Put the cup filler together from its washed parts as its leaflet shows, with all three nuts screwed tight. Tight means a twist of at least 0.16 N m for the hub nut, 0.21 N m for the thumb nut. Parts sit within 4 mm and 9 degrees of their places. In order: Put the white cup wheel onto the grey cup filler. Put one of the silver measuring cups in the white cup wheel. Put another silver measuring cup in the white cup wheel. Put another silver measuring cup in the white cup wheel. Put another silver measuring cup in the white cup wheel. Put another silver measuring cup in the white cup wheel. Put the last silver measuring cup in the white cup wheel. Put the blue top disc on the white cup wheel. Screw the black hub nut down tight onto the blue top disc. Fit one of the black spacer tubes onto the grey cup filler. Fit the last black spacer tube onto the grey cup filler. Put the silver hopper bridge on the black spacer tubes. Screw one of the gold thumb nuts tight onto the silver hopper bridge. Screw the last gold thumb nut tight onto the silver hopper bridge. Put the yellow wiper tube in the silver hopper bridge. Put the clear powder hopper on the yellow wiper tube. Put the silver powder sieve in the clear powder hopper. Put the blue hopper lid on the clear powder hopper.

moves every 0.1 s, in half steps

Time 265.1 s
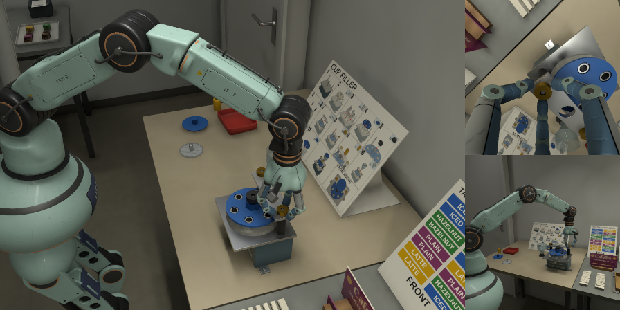C538 R529686435500600500431500573030t500478647i520511646m480512646e452592460

R500500500500436500500t500505500i496498500m504498500
R500500500i496498500m504498500
Rt500499500i499499500m504498500
Rt500510495i488493494m512493494
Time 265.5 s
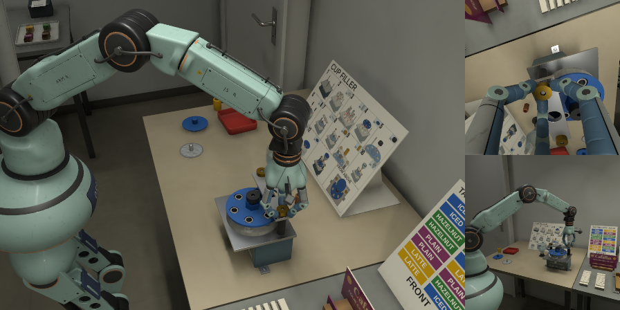C538 R529686435500600500414500550025t500481647i518511647m482511647e452592460

R500500500500508500500t500518490i478487486m522487486
R500500500500542500500t500515493i483490490m517490490
R500500500500580500500t500513494m515491491
R500498500500600500500t500514493i483490490m516490490
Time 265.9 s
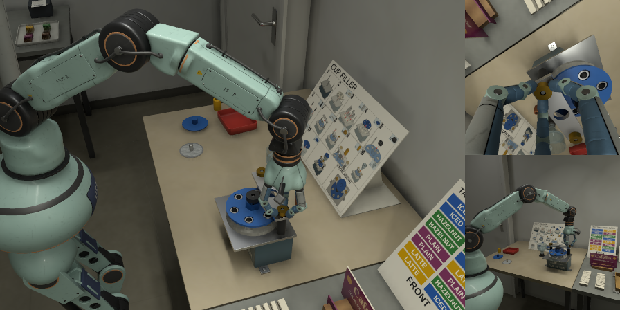C538 R529686435500600500433500574022t500482646i517509646m484510646e452592460

R500498500500604500500t500516492i479489488m519488488
R500498500500604500500t500519490i477488485m521486486
R500498500500602500500t500521489i474486483m524485484
R500498500500602500500
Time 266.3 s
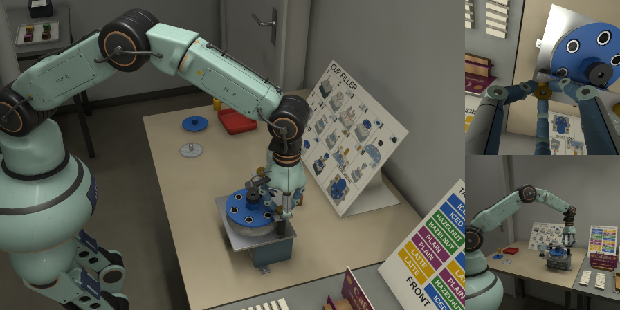C538 R529686435500600500505500600021t500482646i517509646m484510646e452591460

R501498502500602500500
R501498502500602500500t500520489m523485484
R503498501500604500500
R503498501502602499500
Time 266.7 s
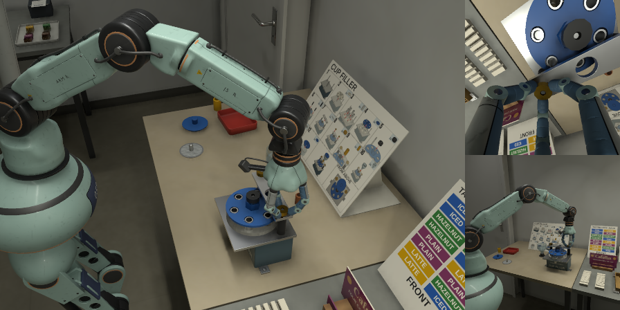C538 R529686435500600499574501568021t500482646i517509646m484510646e452592460

R503498501502602499500i474487484m522485485
R503498501500602500500
R503498501500602500500
R503498501499602498500
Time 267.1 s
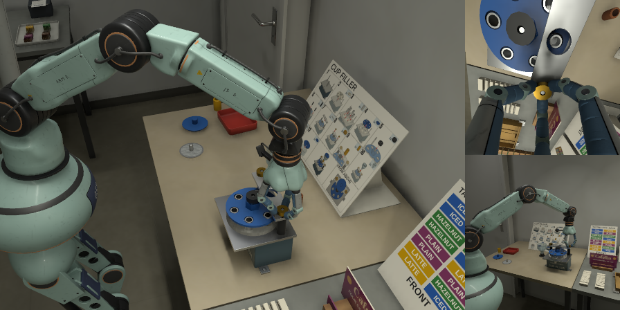C538 R529686436500600500600500497021t500482646i517509646m484509646e452592460

R502498499499598498500
R502498499500580500500
R502498499502558499500
R502498499502548499500
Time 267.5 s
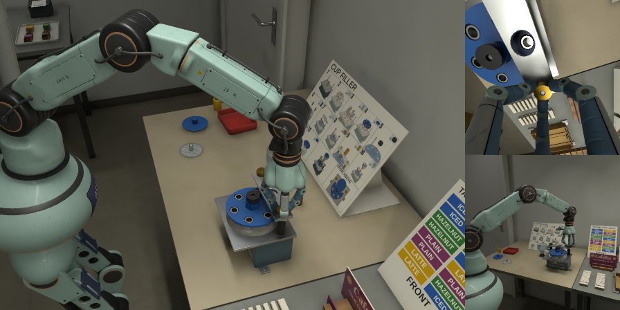C538 R529686436500600500581500442021t500482646i517508646m484510646e452592460

R502498499499544498500
R503498501499544498500
R503498501500546500500i474489484m521483485
R503498498500546500500
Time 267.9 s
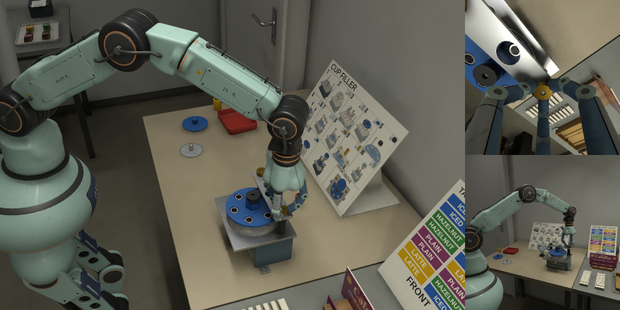C538 R529686436500600500557500418021t500482646i518507646m485511646e452592460

R503498498500544500500
R503498498500546500500i473491484m520482485
R504498499499542498500
R503498498499526498500i472493484m519480485
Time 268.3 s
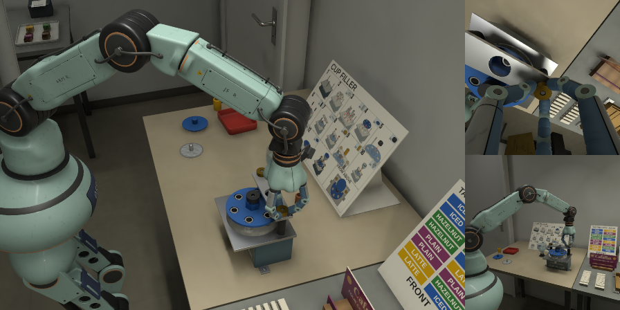C538 R529686436500600500528500404021t500482646i517505645m485513646e452592460

R501498497500510500500i473495485m519478484
hold
Ri474497486m519476484
R499498498499504498500
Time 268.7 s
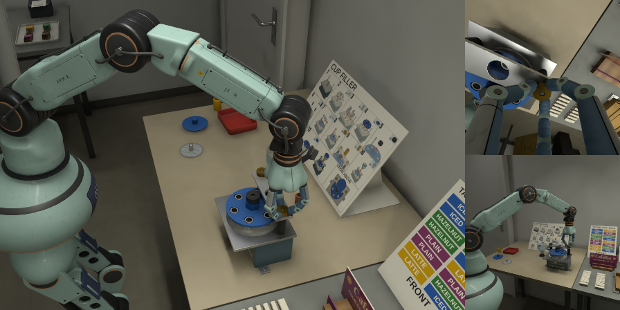C538 R530686436500600500524500403021t500482646i516505645m485513646e452592460

R499498498499516498500m518475484
R499498498500528500500i473498486
R499498498500522500500i473499486m517474484
R499498498500510500500
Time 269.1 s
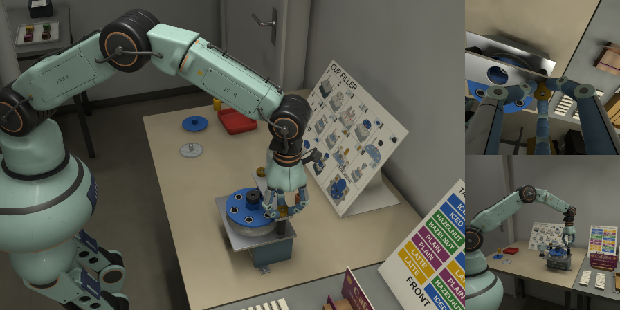C538 R529686436500600500511500401021t500482646i517504645m483510646e452592461

Rt501519490i471501486m521480484
hold
Rt501513493i479496489m518493490
Rt500502499i494496497m505504500
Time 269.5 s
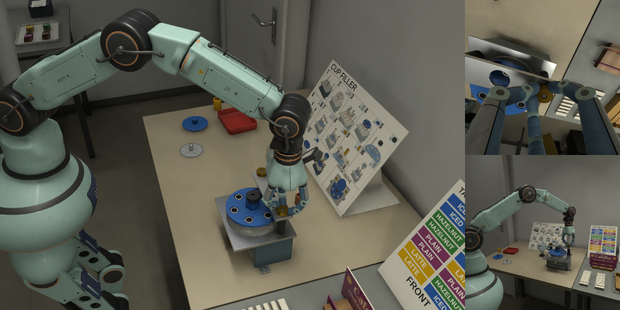C538 R530686437500600500509500400014t500487644i513510645m490489637e452592461

Rt500495501i503498500m488513508
Rt500493501i505499500m486514508
Rt500493501i506500500m485516509
Rt500492501i505503500m487522508
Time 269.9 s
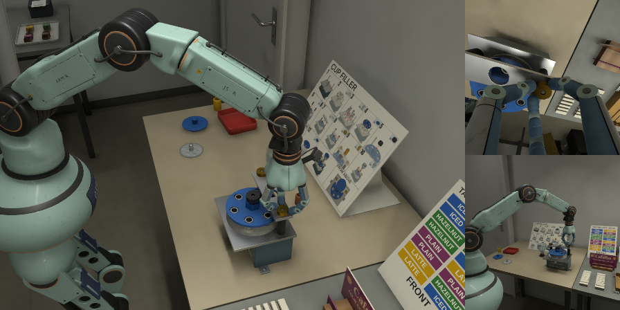C538 R529685436500600500508500400026t500479646i520508646m479498643e452591460

Rt500493501i504505500m493517504
Rt500496501i502504501m501510502
Rt500499500m503503500
Ri500501501
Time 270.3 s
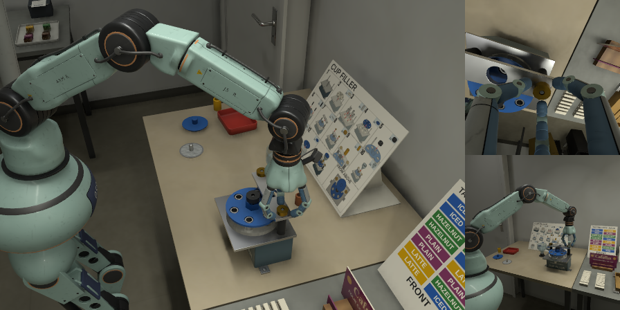C538 R529686435500600500509500400038t500473647i523512646m475514647e452592460

Rt500501500
Ri499501500m501500500
Rm501500500
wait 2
R498484508
R495468521500496500500
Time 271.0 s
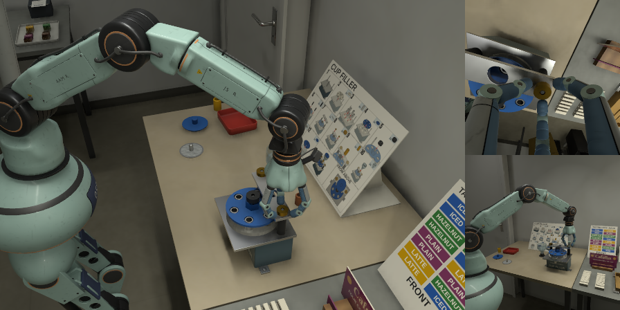C538 R529685436500600500509500400036t500474647i522513647m477513647e451591461

R487460545500486500500
R483462570500478500500
R479470590500472500500
R475478602500466500500t500496500i503502500m497502500
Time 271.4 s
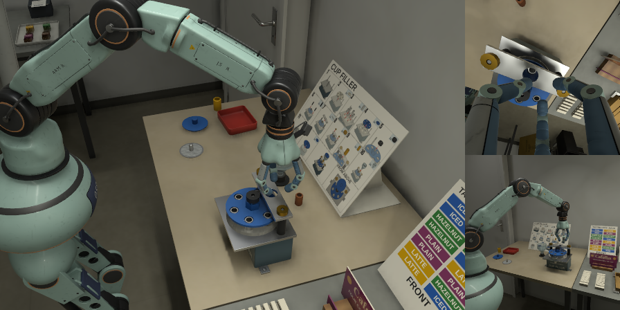C538 R526677447501600500521499402036t500474647i522513647m477513647e446582468

R473480609501464502500
R473482609501466502500t500497500i503501500
R473486606501466502500
R474486607501466502500
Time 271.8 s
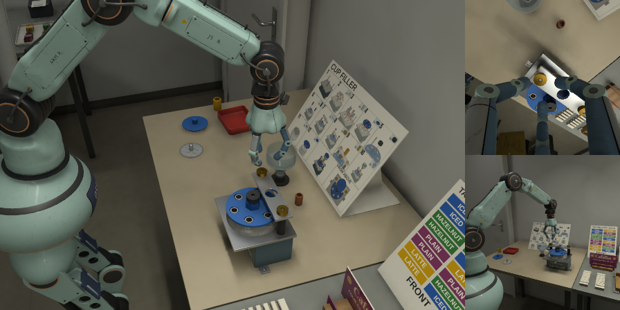C538 R520673473500600499549499413043t500470647i525515647m474515647e440574479

R473486609501466502500
R473486606500466500500
R473490606500466500500
R474494607501466502500
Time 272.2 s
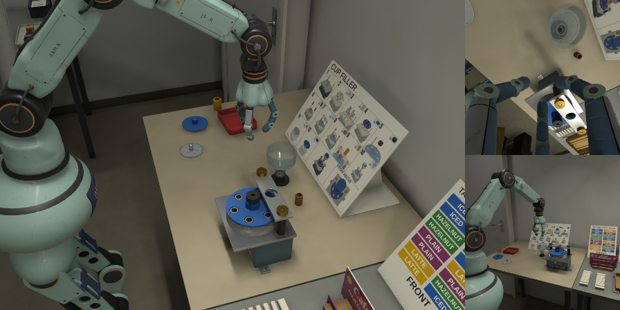C538 R514670497501600499570499428043t500470647i526514647m474515647e435570489

R473500609501466502500
R474504607503466501500
R474510607503466501500
R473516606501466502500
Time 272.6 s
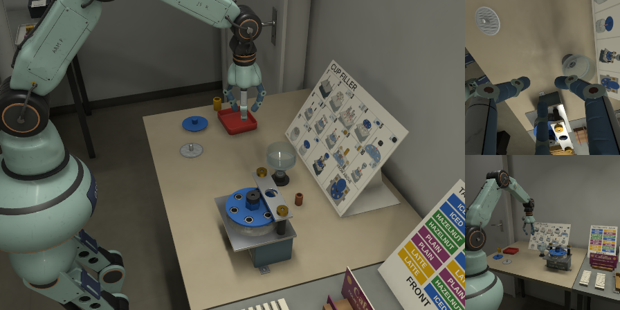C538 R508671521500600499586500449043t500470647i526514647m474515647e433569498

R473522606500466500500
R475528605502466499500
R475534605503464501500
R475538602501464502500
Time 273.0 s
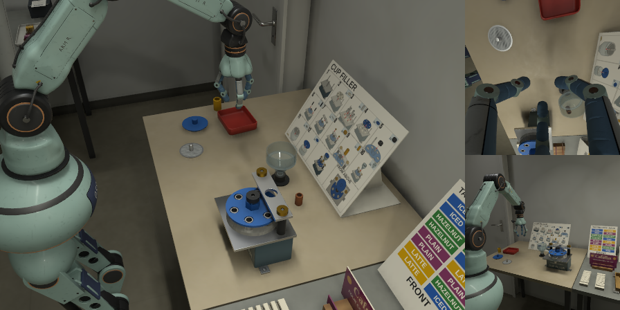C538 R502677544500600499596500473043t500470647i526514647m474515647e433573509

R474544600500466500500
R476548599502466499500
R476550599503466501500
R476548596501466502500
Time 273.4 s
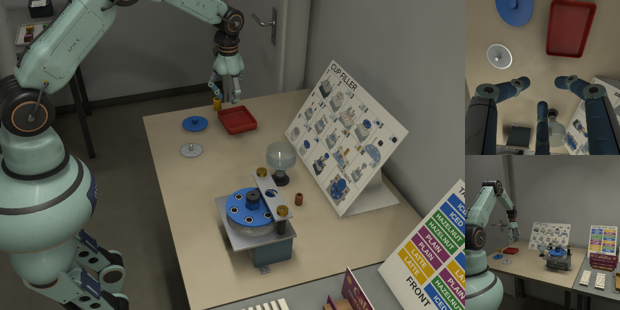C538 R496687565500600499600500499043t500470647i526515647m474515647e435581521

R475550597500464500500
R475550597502466499500
R476548596502466499500
R476548596502466499500
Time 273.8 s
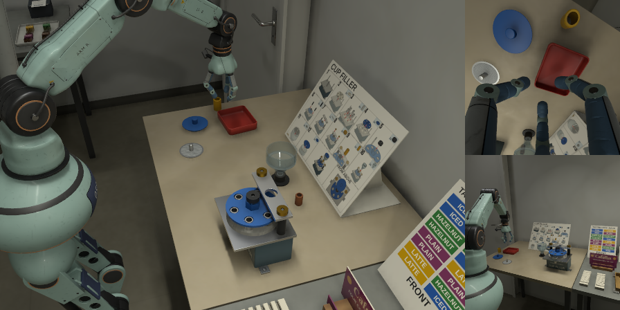C538 R491698587500600499597500525043t500470647i526515647m474515647e436593534

R477548594503466501500
R478546588503468501500
R480540577502474499500
R484536562502478499500
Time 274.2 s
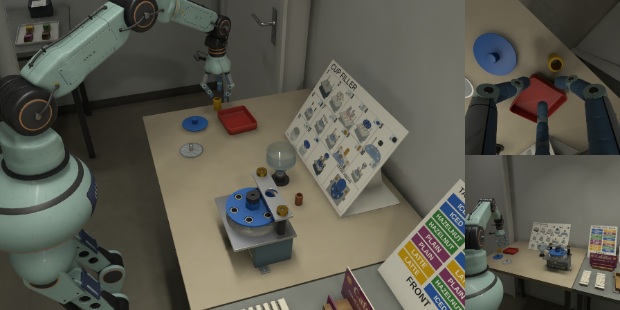C538 R486708606500600499588501547043t500470647i526515647m474515647e435609546

R491532543502486499500
R494528526500492500500
R498516511
R499506503
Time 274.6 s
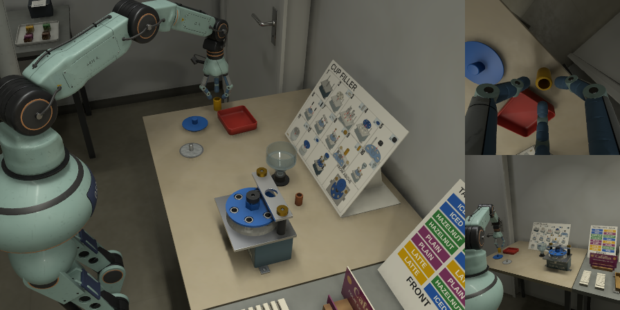C538 R484713612500600499585501553043t500470647i526515647m474515647e434617550

hold
R500500500
R500502500
R501514502502500499500
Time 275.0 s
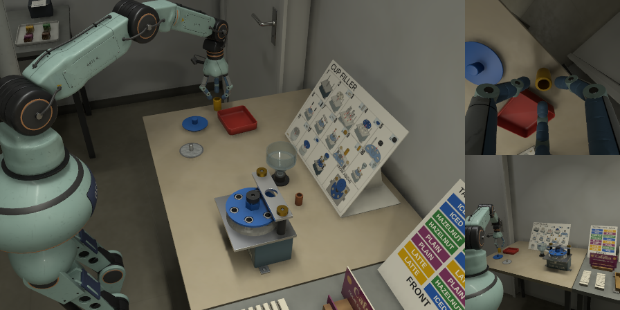C538 R484714613500600499585500553043t500470647i526515647m474515647e434617550

R501526504503500501500
R499530503
R500526500
R501514502
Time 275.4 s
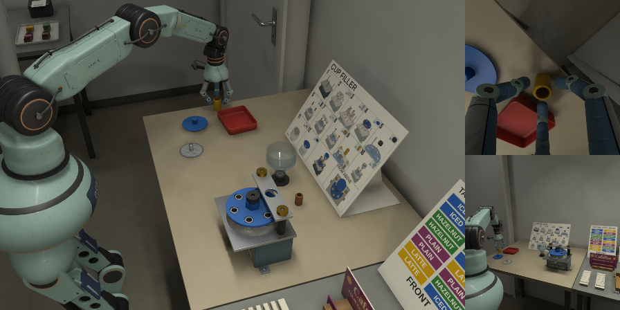C538 R484720613500600500585500553043t500470647i526515647m474515647e435621550

hold
hold
Rt500506500i494497500m505497500
Rt500512500i489494500m511494500
Rt500512500i489494500m511494500
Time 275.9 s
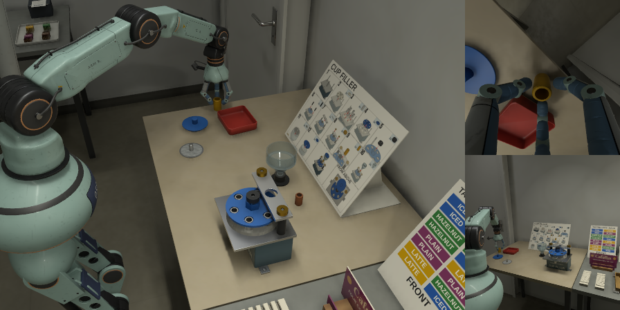C538 R484720613500600500585500553033t500476647i521512647m478513647e435622551

Rt500503499i496498498m504498498
Rt500506497i491495495m509494495
Rt500512494i484491491m515491491
Rt500515494i482490491m518490491
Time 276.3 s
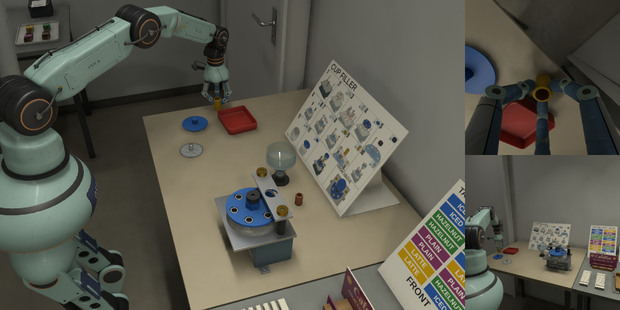C538 R484720613500600500585500553024t500480646i517510646m482510646e435622551

Rt500514494
Ri484491491
Ri484490491
hold
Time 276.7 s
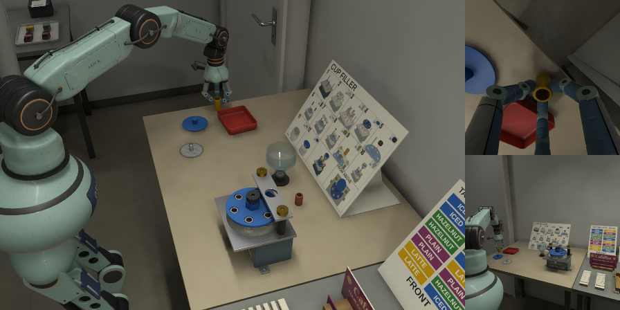C538 R484720613500600501585500553023t500481646i517510646m483510646e435622551

R501498497
R501482494
R504464488
R507450468500498500500
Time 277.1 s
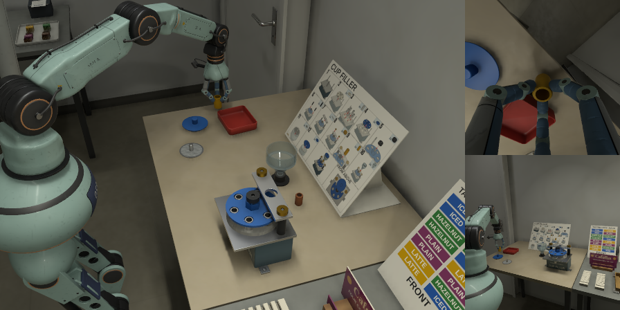C538 R485716612500600501585500553023t500481646i517510646m483510646e435618549

R511444446500496500500
R517444425500494500500
R523448409498494501500
R524456404498494501500
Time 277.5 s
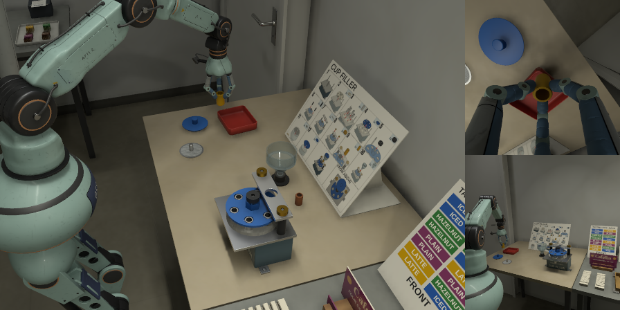C538 R488704597500600501583499556023t500481646i517509646m483510646e436600540

R523462399498494501500
R525468398498494501500
R525470398498494501500
R525470395498494501500
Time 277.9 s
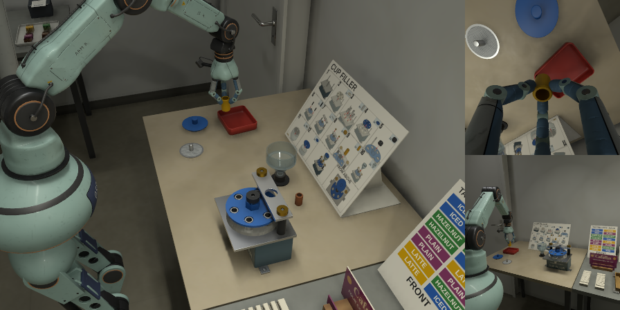C538 R494697574500600501580499560023t500481646i517509646m483510646e437588527

R524472396498496501500
R525472398498496501500
R525472398498494501500i483491491m516489491
R525472395497494499500
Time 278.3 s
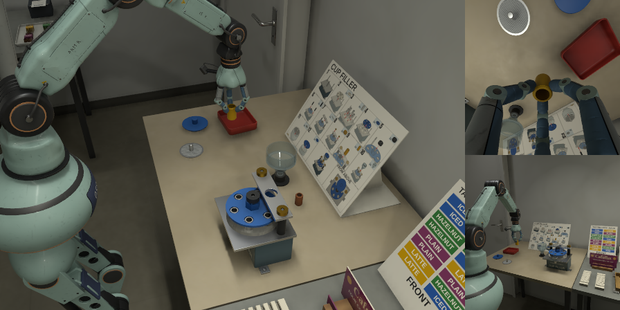C538 R499691552499600501577500563023t500481646i517510646m483510646e437579515

R525472395497494499500
R525474398498494501500
R526472397498494501500
R526472397498494501500
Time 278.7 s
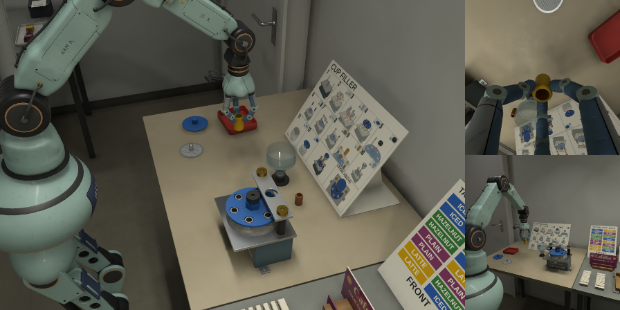C538 R505684529499600500574500567023t500481646i517510646m482510646e437574503

R525474398498496501500
R524472396498496501500
R524472396497494499500
R524472396497494499500
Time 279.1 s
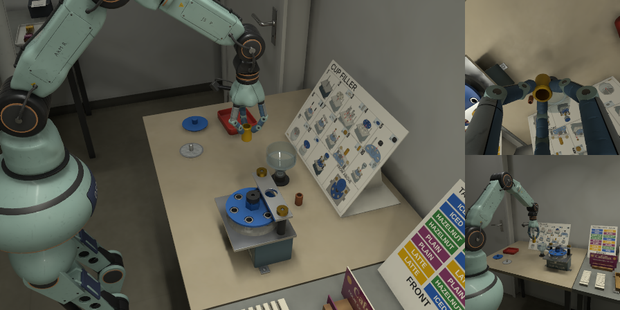C538 R510678506499600500572501570023t500481646i517510646m482510646e437572493

R525472398498494501500
R525472395500494500500
R525476398499494498500
R525476398497494499500t500514493i484490491m517491491
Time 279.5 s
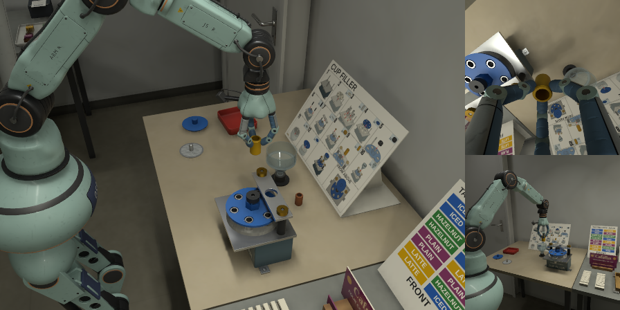C538 R516673484499600500568501573023t500481646i517510646m482510646e438572484

R525480395498496501500
R525490398498496501500
R525498405497494499500
R519512422
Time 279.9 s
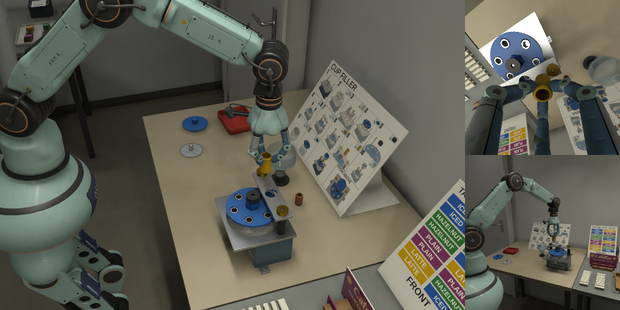C538 R521670462498600499565502576023t500481646i517510646m483511646e442576474

R516524438500496500500
R508532463
R505532482
R501520494
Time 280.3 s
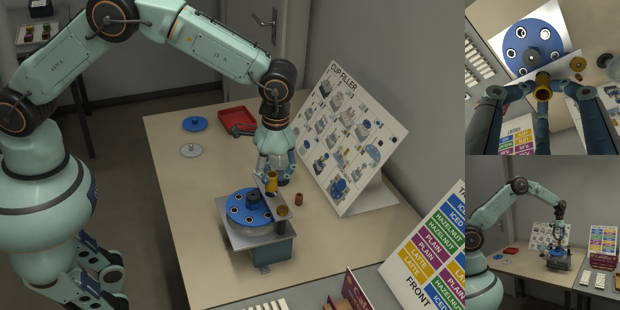C538 R524676452498600499564502577023t500481646i517510646m483511646e446580470

hold
R500500500499500498500
hold
hold
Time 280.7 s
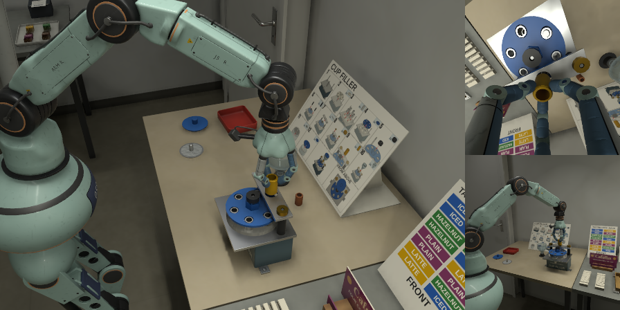C538 R524677452499600499564502577023t500481646i517510646m483511646e446581470

R499502503
R499508503
R501508502502500499500
R500508500
